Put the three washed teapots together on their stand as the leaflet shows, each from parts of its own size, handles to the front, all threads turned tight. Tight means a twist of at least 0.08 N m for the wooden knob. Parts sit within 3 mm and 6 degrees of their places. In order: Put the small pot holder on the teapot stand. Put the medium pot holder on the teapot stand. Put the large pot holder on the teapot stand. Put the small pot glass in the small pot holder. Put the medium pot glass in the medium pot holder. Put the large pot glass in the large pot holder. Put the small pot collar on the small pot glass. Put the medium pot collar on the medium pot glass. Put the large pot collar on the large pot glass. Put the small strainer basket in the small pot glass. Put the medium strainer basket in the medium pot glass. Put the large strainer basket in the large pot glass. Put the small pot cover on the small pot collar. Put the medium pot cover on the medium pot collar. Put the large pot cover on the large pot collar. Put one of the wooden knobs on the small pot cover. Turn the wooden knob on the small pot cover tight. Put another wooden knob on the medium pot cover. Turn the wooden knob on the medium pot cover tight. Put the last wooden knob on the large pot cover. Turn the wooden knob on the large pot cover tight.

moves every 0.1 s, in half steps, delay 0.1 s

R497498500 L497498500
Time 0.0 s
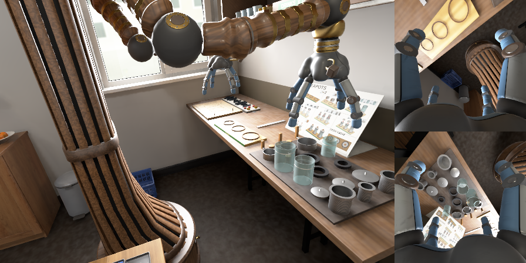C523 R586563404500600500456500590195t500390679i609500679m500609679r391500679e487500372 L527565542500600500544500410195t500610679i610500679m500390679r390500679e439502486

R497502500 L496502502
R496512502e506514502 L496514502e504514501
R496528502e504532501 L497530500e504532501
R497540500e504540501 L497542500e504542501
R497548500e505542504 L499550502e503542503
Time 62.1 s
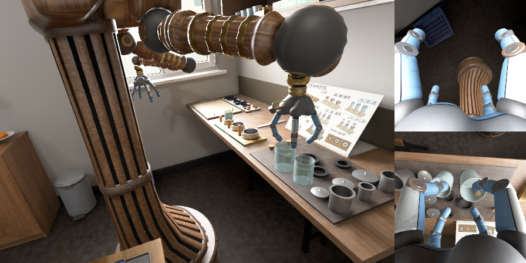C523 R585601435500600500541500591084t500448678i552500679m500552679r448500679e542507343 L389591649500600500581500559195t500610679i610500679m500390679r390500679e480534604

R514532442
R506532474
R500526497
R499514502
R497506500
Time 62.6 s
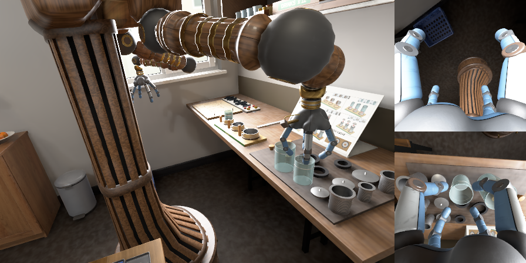C523 R589609422500600500541500591084t500448678i552500679m500552679r448500679e535509337 L389591649500600500581500559195t500610679i610500679m500390679r390500679e480535604

hold
hold
hold
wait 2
R496498502
R496498505
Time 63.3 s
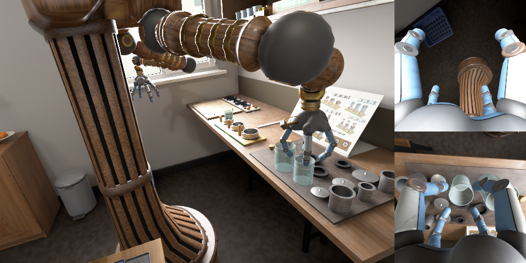C523 R589610422500600499541500591084t500448678i552500679m500552679r448500679e535509338 L389591649500600500581500559195t500610679i610500679m500390679r390500679e480535604

hold
hold
R497502500
R497514500
R497526500
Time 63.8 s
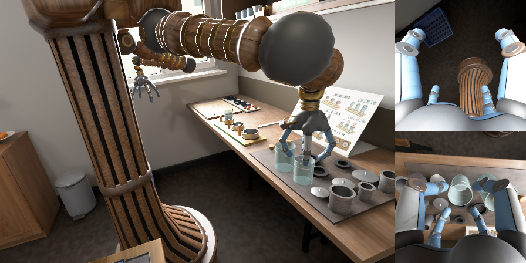C523 R589611422500600499541501591084t500448678i552500679m500552679r448500679e536510338 L389591649500600500581500559195t500610679i610500679m500390679r390500679e480535604

R497526500
R498522499501500498500
R498518499
R497512500t500502500i497500500m500498500r503500500
R497506500t500507500i492500500m500492500r508500500
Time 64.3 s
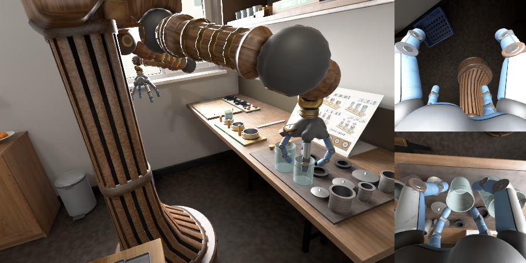C523 R589618422500600500541500591084t500448678i552500679m500552679r448500679e535514338 L389591649500600500581500559195t500610679i610500679m500390679r390500679e480535604

R498502499t500511500i488500500m500488500r512500500
R498500499t500511500i489500500m500489500r511500500
Rt500502500i496500499m500496499r504500499
Rt500505498i490500496m500490496r510500496
Rt500511495i482500492m500482492r518500492
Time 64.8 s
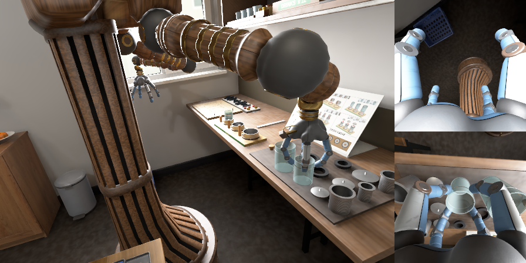C523 R589619422500600500541500591065t500458679i543500680m500543679r457500679e535515339 L389591649500600500581500559195t500610679i610500679m500390679r390500679e480535604

Rt500514494i478500491m500479491r521500491
Rm500480492
R499492502t500512495
R499468502
R497438500e504460493
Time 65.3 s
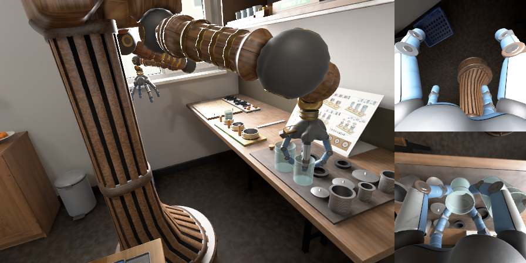C523 R589618422500600500541500591063t500459678i541500678m500541678r459500678e535515339 L389591649500600500581500559195t500610679i610500679m500390679r390500679e480535604

R495414503e507448495
R496398507e507444495
R494396513e512444502
R492402525e516448506
R485424550e533464522
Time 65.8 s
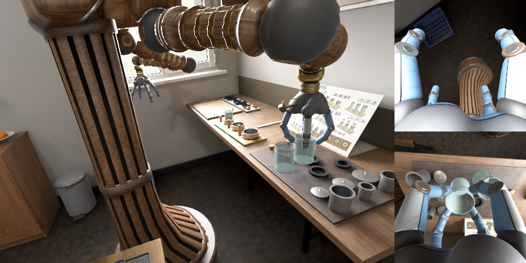C523 R588593425501600500541500591063t500459678i541500678m500541678r459500678e535501336 L389591649500600500581500559195t500610679i610500679m500390679r390500679e480534604

R478450573500500503500e549482535
R474478590e563500552
R474500598e568516562
R471508601e571518571
R470508599e567520573
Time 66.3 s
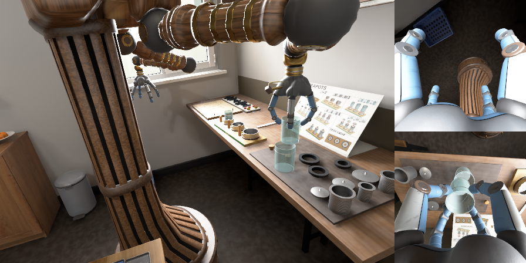C523 R582585447500600500541500591063t500459678i541500678m500541678r459500678e549497347 L389592649500600500581500559195t500610679i610500679m500390679r390500679e480535604

R471506598e563522578
R471508598e560522584
R472508599e558520590
R471508601e554520594
R470506599
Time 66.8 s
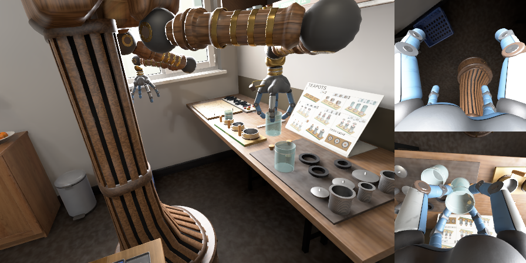C523 R575588475500600499541501591063t500459678i541500678m500541678r459500678e566502370 L389592649500600500581500559195t500610679i610500679m500390679r390500679e480535604

R471506598
R471508598
R471508598e532516602
R471508598e527512603
R472506596e520516602
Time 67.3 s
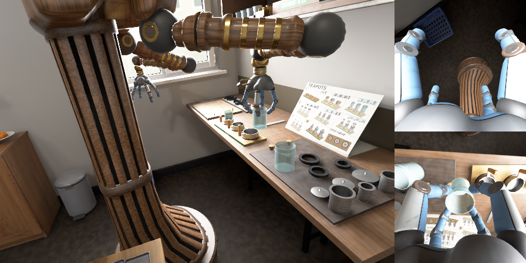C523 R567590503500600499542501591063t500459678i541500678m500541678r459500678e577508398 L389592650500600500581500559195t500610679i610500679m500390679r390500679e480535604

R472506596e514516602
R472508596e510512601
R472508596e503516603
R472508596e498514600
R472508596e493510603
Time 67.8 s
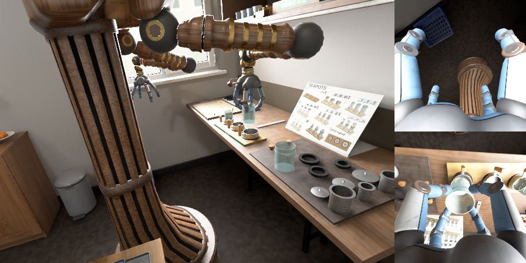C523 R559593531499600499541501591063t500459678i541500678m500541678r459500678e581511427 L389592650500600500581500559195t500610679i610500679m500390679r390500679e480535604

R472506596e488508599
R472506596e481512601
R475510593e477512597
R479528579e475518580
R483542558e476526561
